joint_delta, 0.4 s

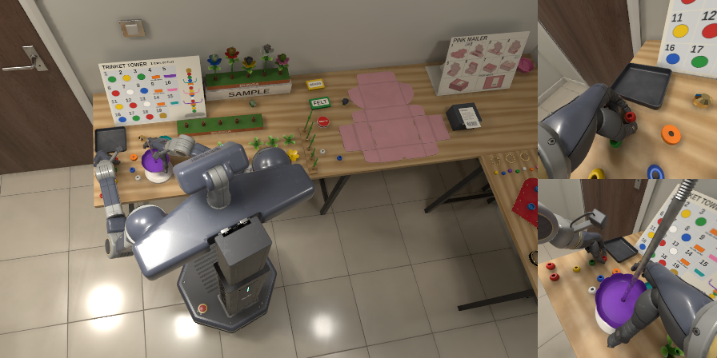R joints 0 25 -41 91 11 -67 42, 486 83 112, -6 37 -93, 99 17 0, 96, tips 15 -27 115, 22 120 116, 4 120 116, -13 121 113, -28 116 93. L joints 46 33 -62 67 25 -41 45, 619 235 15, 18 -39 -90, -91 -42 0, 10, tips 16 -29 125, 15 -64 126, 6 -44 74, -10 -40 66, -21 -39 59. Torso joints 591. Base. Camera -352 165 1685, 31 -27 -91, -50 -86 8

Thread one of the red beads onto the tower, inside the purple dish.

R515522515542526440483500t500500500i500499499m500500500r500500500l500501499 L517514505567523431481490t500495499i500505499m500500495r500500495l501500496 B500500500
